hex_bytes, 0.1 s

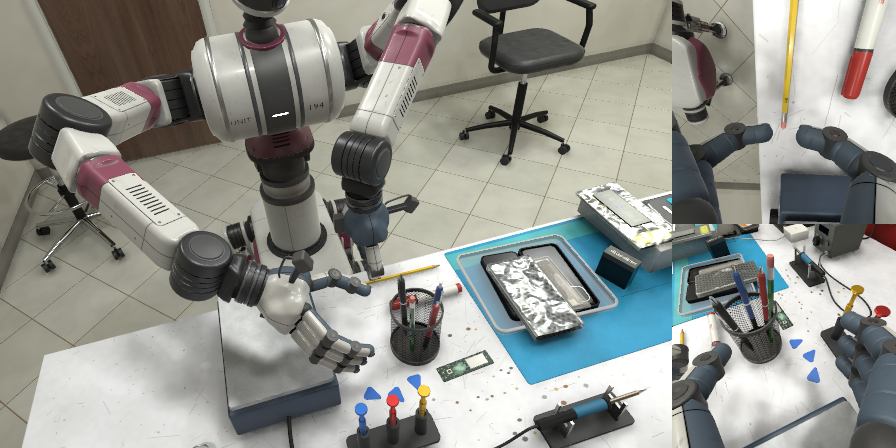R -13 542 405, 88 47 -9, -10 0 -99, 101, tips 0 -60 145, 23 58 147, 0 58 147, -23 58 147. L 7 618 586, 0 100 0, 24 0 -97, 19, tips 0 20 129, 23 -101 131, 0 -17 131, -23 -101 131. Camera 670, -5 66 75, 100 8 0

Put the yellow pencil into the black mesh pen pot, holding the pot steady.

80080080180080080033D8008008008008008008008008008008008008677FD866800800800D92800800800800800800800800800800800800
